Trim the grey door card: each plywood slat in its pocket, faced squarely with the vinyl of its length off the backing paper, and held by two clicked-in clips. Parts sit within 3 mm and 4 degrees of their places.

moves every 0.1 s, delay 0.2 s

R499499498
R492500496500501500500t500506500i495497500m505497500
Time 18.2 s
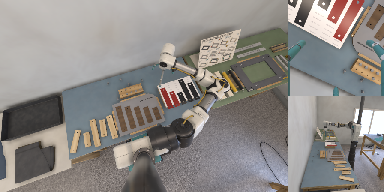C569 R539725384500600500404500471175t500404700i583548700m417548700e611669331

R480503491t500512500i490494500m510494500
R464506485500503500500t500512500i490494500m510494500
R450510479500504500500t500511500i491495500m509495500
R441511475500505500500t500511500i490495500m510495500
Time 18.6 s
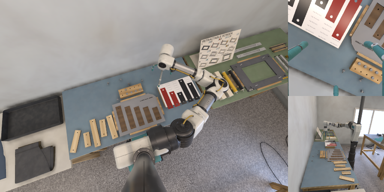C569 R533727382500600500404500472157t500415700i574542700m426542700e608671333

R438512474500505500500t500511500i490495500m510495500
R437512474500505500500t500511500i491495500m509495500e461516522
R437513474500505500500t500511500i491494500m509494500e461507523
R437513474500505500500t500511500i491494500m509494500e460505522
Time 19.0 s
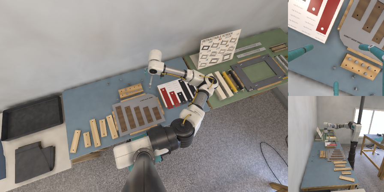C569 R514731375500600500403500478130t500429700i562536700m438536700e596677340

R437513473500505500500t500511500i490494500m510494500e456506521
R437512473500505500500t500511500i490495500m510495500e455500521
R437513473501505501500t500511500i490494500m510494500e452502518
R437512474501505501500t500511500i490494500m510494500
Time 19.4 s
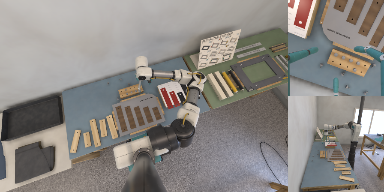C569 R493736367501600500401500483102t500444700i550529700m450529700e581679349

R437513473500505501500t500504500i495497500m505497500
R437513474500505500500t500517498i480488497m520488497
R437513473500505500500t500502500i497498500m503498500
R437513474500505501500t500512498i485492498m515492498
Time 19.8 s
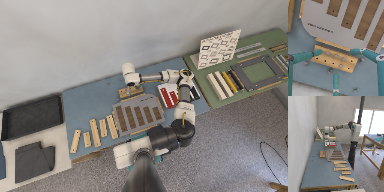C569 R473740359500600500401500489076t500455699i538522699m462522699e562682353

R437513473500505501500t500493501i508505501m492505501
R438513474501505501500
R437512473501505500500
R437513473501505500500t500498500
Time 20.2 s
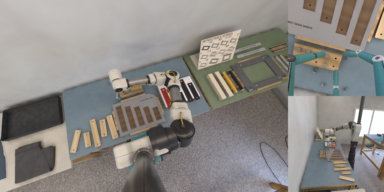C569 R452745351500600499400500495071t500457700i536521699m464521699e542686354

R437513473500505501500
R437513474500505501500
R438513474500505501500e443502482
R443511476501505501500
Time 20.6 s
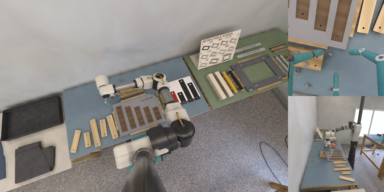C569 R432750343501600499400501501077t500455700i539523699m461523699e522689349

R450509479501504501500
R465506484501503501500
R481503491
R493501496
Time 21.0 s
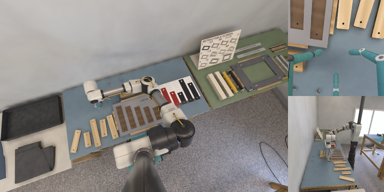C569 R415753336501600500400501506077t500455700i539523699m461523699e506689344

hold
hold
hold
hold
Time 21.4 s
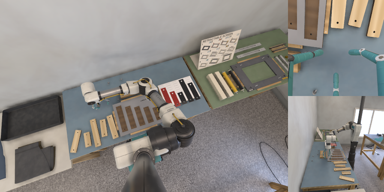C569 R414754335500600500400500506077t500455700i539523699m461523699e505689343

hold
R499499498
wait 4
B497505500
B491513500
R498499497 B485522500
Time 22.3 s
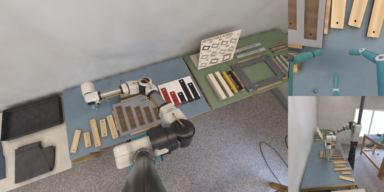C569 R413754335500600500400500506077t500455700i539523699m461523699e504689342

B480530500
B475537500
B470543500
B466548499
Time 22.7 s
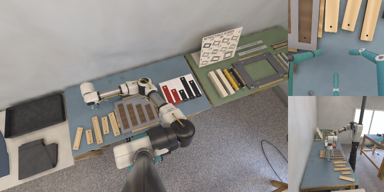C569 R410753334500600500400500506077t500455700i539523699m461523699e498689338

B464552499
B462554500
B461556500
B461556500
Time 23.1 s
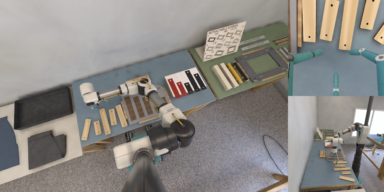C569 R412753334500600500400500506077t500455700i539523699m461523699e502689342

B462554500
B464551500
B467548500
B471543500
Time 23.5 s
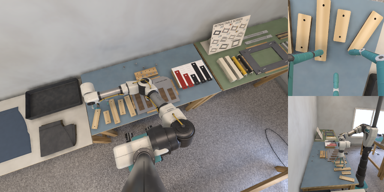C569 R413754335500600500400500506077t500455700i539523699m461523699e503689340

B475536500
B480528500
B486521500
R504498501 B492512500
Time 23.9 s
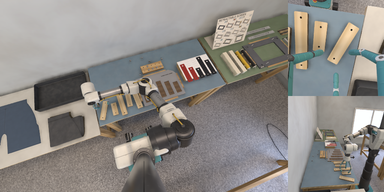C568 R415754336500600500400500506077t500455700i539523699m461523699e506689343

hold
hold
R503516500
R500533499
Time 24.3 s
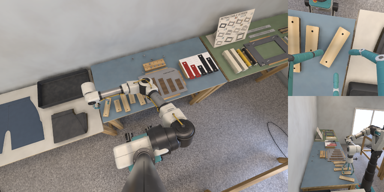C568 R415754336500600500400500506077t500455700i539523699m461523699e508689344

R498548497
R497549498
R499535498
R499519498
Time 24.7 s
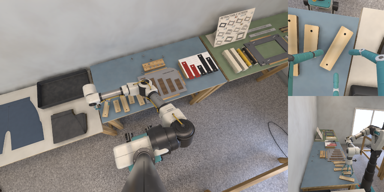C569 R413764335500600500400500506077t500455700i539523699m461523699e504694340

hold
R500501499
hold
hold
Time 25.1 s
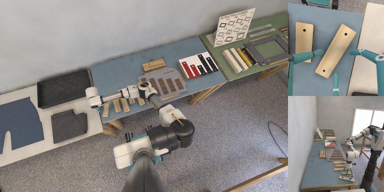C569 R413771335500600500400500506077t500455700i539523699m461523699e505696339

R499509498
R497519496
R498523496
R498520497
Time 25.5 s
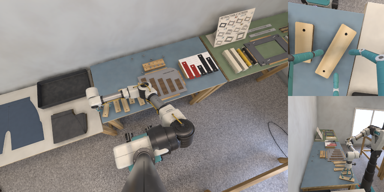C569 R413774335500600500400500506077t500455700i539523699m461523699e505698338

R500512499
R500506499
hold
hold
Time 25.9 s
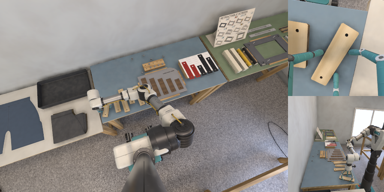C569 R413779334500600500400500506077t500455700i539523699m461523699e504700336

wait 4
R499499498
hold
hold
Rt500509500i498499500m502499500
hold
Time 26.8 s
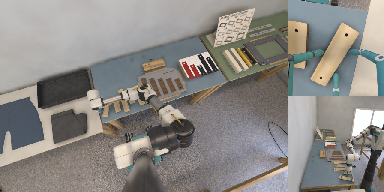C569 R412779334500600500400500506077t500455700i539523699m461523699e504700336

Rt500509500
Rt500509499m502498500
Rt500509499i498498500m503497500
Ri498496500m503495500
Ri497494500m504493500
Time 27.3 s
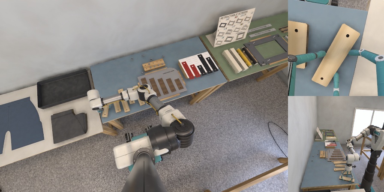C569 R412779334500600500400500506070t500464700i537523699m462523699e504700336

Ri497492500m505491500
Ri496490500m504489500
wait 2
R500496499
R500491499
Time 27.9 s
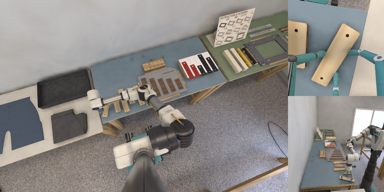C569 R412779334500600500400500506069t500462700i537520700m463520700e504700336

R503480501500499500500
R510470503500498500500e510487514
R527472509500497500500e527488521
R544479516500496500500
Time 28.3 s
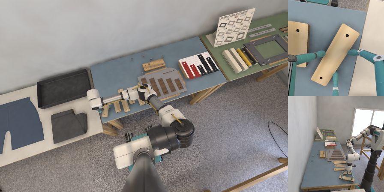C569 R413776335500600500400500506069t500462700i536520700m463520700e506698338

R557490522500495500500
R563495524499495500500
R565498525499495499500
R565498524500495499500
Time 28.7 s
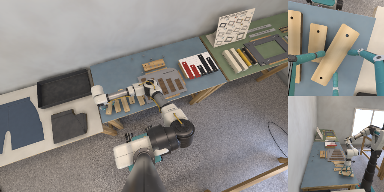C569 R427770340499600500400499501069t500462700i536520700m463520700e522696346

R564499524500495499500
R564499524500495499500
R564499524500495499500e563489506
R564499524500495499500
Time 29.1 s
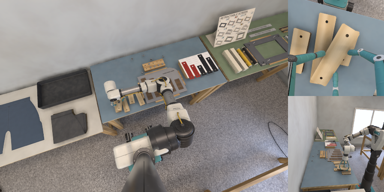C569 R448769348499600500400499495069t500462700i536520700m463520700e543696349

R564499524500495499500
R564499524500495500500
R564498525500495499500
R564498525500495499500
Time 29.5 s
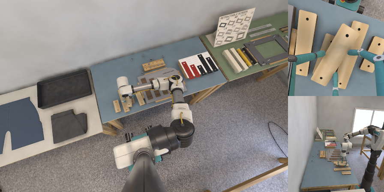C569 R470769356499600500401499490069t500462700i536520700m463520700e564692349

R564499524500495499500
R564499524500495499500
R564499524500495499500e553480483
R564498524500495500500e550478482
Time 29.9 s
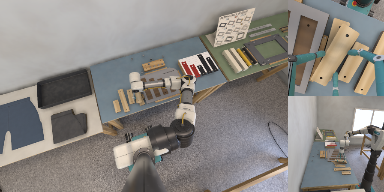C569 R491769365500600500401500484069t500462700i536520700m463520700e582687345

R564498524500495500500
R564498524500495500500
R564498525500495499500
R564499525500495499500
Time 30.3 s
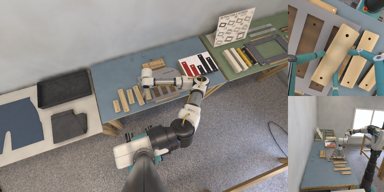C569 R512769373500600500402499478069t500462700i536520700m463520700e598680339

R564499525500495499500
R562501523500495500500
R552509519500496500500
R538516513501496500500
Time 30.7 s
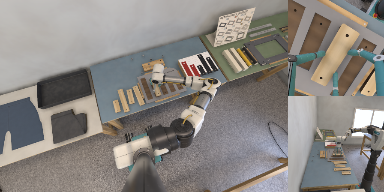C569 R533770382500600499404500472069t500462700i536520700m463520700e609675331

R521514507
R509508503
hold
hold
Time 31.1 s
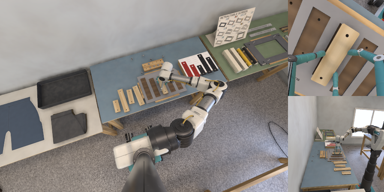C569 R545774386500600500405499468069t500462700i536520700m463520700e612674328

hold
R499499498500500503500
R499499498500500505500
R499500498500500505500
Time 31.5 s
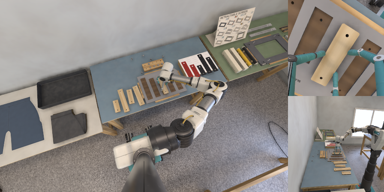C569 R546775386499600500405499468069t500462700i536520700m463520700e612674328

hold
R499501499
R499501499
R500500498
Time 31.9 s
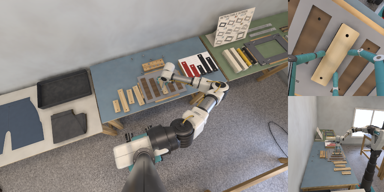C569 R545775386495600500405495468069t500462700i536520700m463520700e613674327

R500499497
R500499497499500500500
R499500498
R500500499
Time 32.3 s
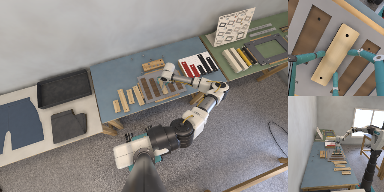C569 R545776386495600500405495468069t500462700i536520700m463520700e613674326

R500499500499500499500
R500499499500500497500
R498500499501500495500
hold
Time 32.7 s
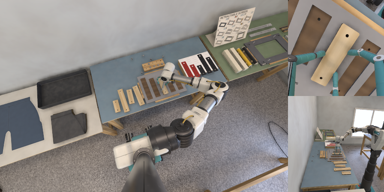C569 R546776386496600499405496468069t500462700i536520700m463520700e612674327

hold
hold
hold
Rt500505500i500501500m500501500
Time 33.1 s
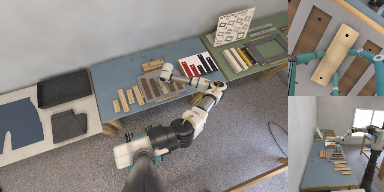C569 R546776386499600499405499468069t500461700i536520700m463520700e612675328

R499498499t500499500i500499500m501500500
R499497499i501500500m499500500
R499496499t500498500i502499500m498499500
R499496498t500498500i502501500m497500500
R498494498t500497500i503501500m497501500e501495501
R492485495t500496500i503502500m496502500
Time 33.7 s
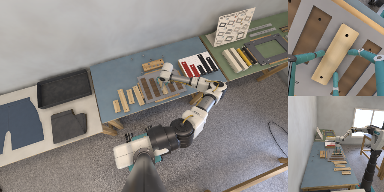C569 R546776386499600499405499468073t500459700i538521700m461521701e612675328

R482477490t500496500i501501500m499501500
R464478482t500498499m501501499
R448486475i499500499
R436494471m502500499
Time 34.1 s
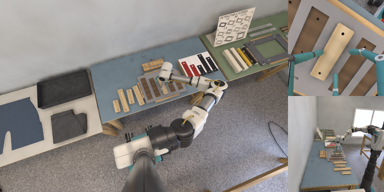C569 R538770383499600500405499468079t500455700i540523700m460522700e611673329

R433498469500500499500
R432499468e464516523
R432499467
R432498467500501500500
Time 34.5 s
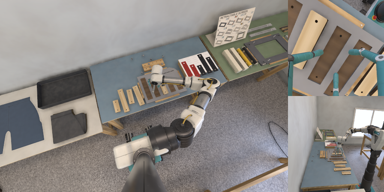C569 R517769373500600500405500468077t500455699i539522699m461522699e601679336

R432499467
R432499468
R432499468
R432499468
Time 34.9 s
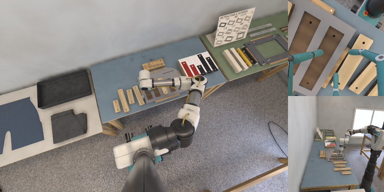C569 R497769364500600500405500469077t500455699i539522699m461522699e585685344

R432499468e443514513
R433499467
R433498467
R433499467
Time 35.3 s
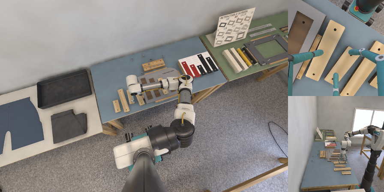C569 R475769354500600499405500469077t500455699i539522699m461522699e566691349

R432498468501501500500
R432499468
R434499469
R443503472
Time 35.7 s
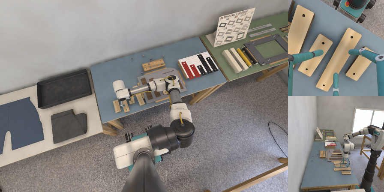C569 R450769343501600500405500470077t500455699i539522699m461522699e544695350

R454506477
R472506485
hold
hold
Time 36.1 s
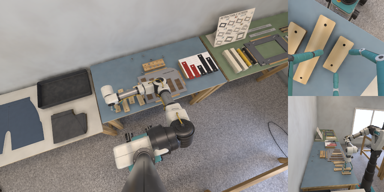C569 R437771337501600500405501470077t500455699i539522699m461522699e528697347

hold
R499499499
hold
R499504499
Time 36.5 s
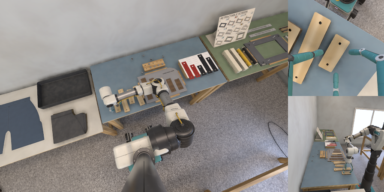C569 R436771336500600500405500470077t500455699i539522699m461522699e527698346

R499514498e501503499
R500521498
R500522498
R499516499
R499509499
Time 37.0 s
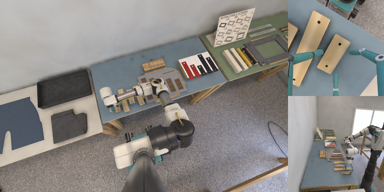C569 R436776336500600500405500470077t500455699i539522699m461522699e527699346

hold
hold
hold
Rt500509500i497499500m502499500
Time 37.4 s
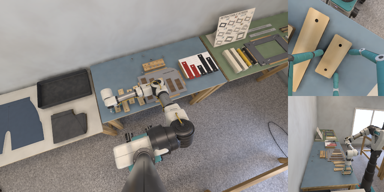C569 R436779336500600500405500470077t500455699i539522699m461522699e527700345

hold
Rt500509500i498499500
Rt500508500i499499500m502499500
Rt500508500i499498500m502498500
Ri498496500m503496500
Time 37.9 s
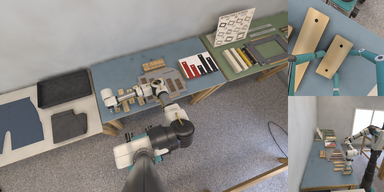C569 R436779336500600500405500470070t500463700i537523699m462523699e527700345

Ri498494500m504494500
Ri497492500m504492500
Ri497491499m504491499
Ri496491499m504490499
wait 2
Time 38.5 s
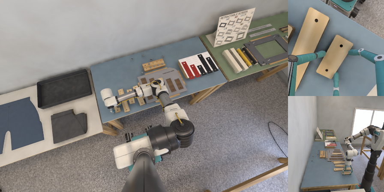C569 R436779336500600500405500470069t500462701i537520700m463521700e527700345

R500496499
R501491499
R504479500
R511469503
R528471510
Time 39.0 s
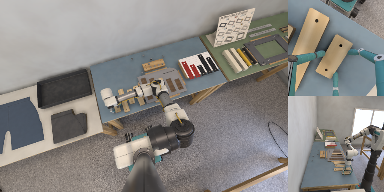C569 R436778336500600500405500470069t500461701i537520700m463520700e528699346

R546480517
R560491522
R565496523
R566498523
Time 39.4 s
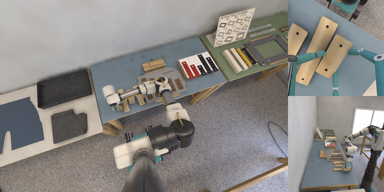C569 R447770340500600500405500470069t500461701i537520700m463520700e541696349

R566499523e567487500
R566499524
R566499524
R565499524
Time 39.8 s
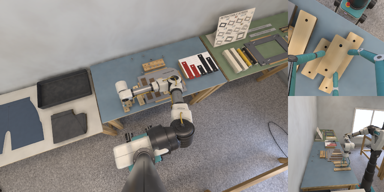C569 R468769348499600500405500470069t500461701i537520700m463520700e563692349

R566499524
R566499524
R566499523
R566498523
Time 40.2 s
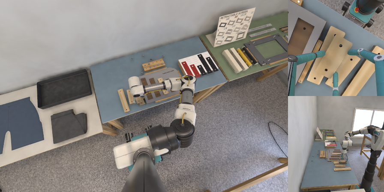C569 R490769356500600500405500470069t500461701i537520700m463520700e583687345

R566498524e552476476
R566498524500499499500e549475475
R566498524e545475474
R566499524
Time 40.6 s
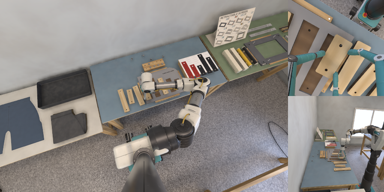C569 R512769364500600500405500470069t500461701i537520700m463520700e600680337

R566499524
R566499524
R566498524
R566498524
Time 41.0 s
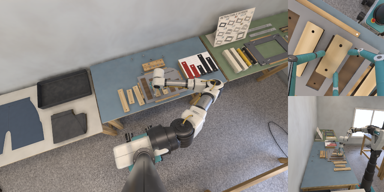C569 R534770373500600500405500469069t500461701i537520700m463520700e613674328

R566498524
R566498524
R566498524
R566499524
